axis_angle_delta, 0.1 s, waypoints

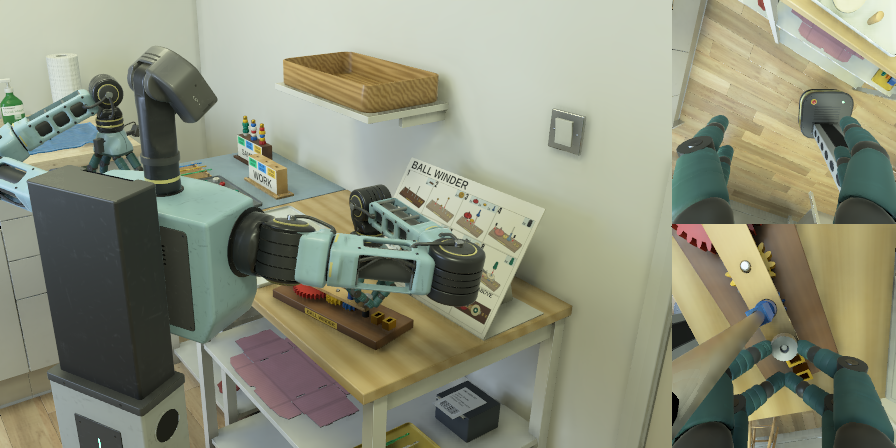R 376 -244 874, 0 -1 -100, 76 -65 1, 21, tips 19 -18 130, 19 19 131, -19 6 126, -19 -5 126. L 302 370 1046, 0 0 -100, 0 -100 0, 112, tips 19 66 131, 19 -66 131, -19 -66 131, -19 66 131. Base. Camera -819 -806 1620, 81 43 -40, 47 -88 0

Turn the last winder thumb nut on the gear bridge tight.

right position: -0.6 1.0 0.0; rotation: 0.01 0.00 -1.00 38.0; gripper: 0.6; thumb: 0.0 1.5 -0.6; index: 0.0 -2.5 -1.2; middle: 0.0 -1.0 -0.5; ring: 0.0 1.0 -0.6
left position: 0.0 0.0 0.0; rotation: 0.40 -0.91 -0.08 0.1
base: 0.0 -0.1 0.0
